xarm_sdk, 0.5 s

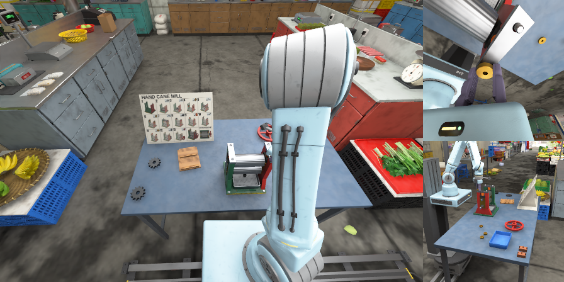R 405 -83 247, 0 0 -100, 75 -66 0, 27. Base. Head 0 49. Camera 17 184 779, 65 0 -76, 0 -100 0
arm.set_servo_cartesian([405.4, -82.5, 247.0, 179.8, -0.1, 48.4])
arm.set_gripper_position(320)
base.move(0.0, 0.0, 0.0)
head.move(-0.1, 49.3)

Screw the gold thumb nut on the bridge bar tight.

arm.set_servo_cartesian([400.6, -86.5, 246.9, 179.7, -0.1, 20.4])
arm.set_gripper_position(215)
base.move(-0.1, 0.0, 0.0)
